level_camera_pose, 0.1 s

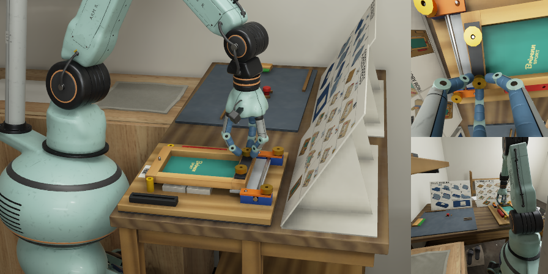R 74 686 1397, 0 100 0, -64 1 76, 23, tips 0 -20 147, 17 10 147, -16 9 147. Base. Camera 766, -1 42 91, 100 3 0
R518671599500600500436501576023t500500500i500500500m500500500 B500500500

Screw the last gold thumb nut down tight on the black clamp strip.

R518672599500600500436501576006t500513495i487492493m512493493
